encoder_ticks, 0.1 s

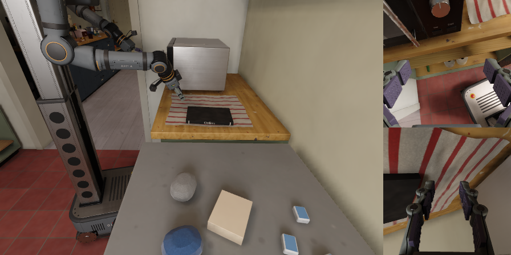R joints -14 -1 101 30 -60 -13, 451 -109 936, 46 45 -77, -16 89 42, 39. L joints -64 48 135 -12 -22 36, 296 226 1026, 69 -25 -68, -40 -91 -7, 106. Torso joints 934. Camera 282 -965 1273, 22 83 -52, 97 -24 3
1885,2035,3194,2392,1369,1901,39,1319,2599,3588,1917,1799,2463,106,934

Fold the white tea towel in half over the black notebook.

1902,2036,3166,2436,1353,1996,35,1319,2599,3588,1918,1799,2462,106,934
